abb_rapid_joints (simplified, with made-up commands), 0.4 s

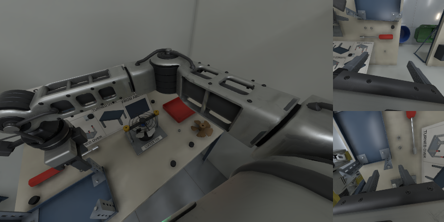R joints 89 -10 -93 83 -91 88 -7, 347 135 150, 0 -1 -100, 98 17 0, 55. L joints 104 61 -82 90 97 -110 31, 449 349 310, 0 0 -100, 0 100 0, 110. Torso joints 484. Base. Head -26 46. Camera 113 -35 499, 63 -30 -72, -44 -90 0
T_ROB_R: MoveAbsJ [88.9,-9.9,-92.6,82.7,-90.9,88.0,-7.3], v10, fine, tool0;
T_ROB_R: g_MoveTo 54.7;
T_ROB_L: MoveAbsJ [103.7,60.6,-82.2,90.2,97.0,-109.8,31.3], v10, fine, tool0;
T_ROB_L: g_MoveTo 110.0;
Set_torso [484.3];
Set_base [0.0,0.0,0.0];
Set_head [-25.8,45.7];

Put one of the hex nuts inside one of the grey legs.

T_ROB_R: MoveAbsJ [88.9,-10.2,-92.6,82.5,-90.9,88.0,-7.3], v80, fine, tool0;
T_ROB_L: MoveAbsJ [103.7,60.8,-82.2,90.2,97.0,-109.8,31.2], v150, fine, tool0;
Set_base [0.0,0.0,4.3];
Set_head [-25.9,45.6];
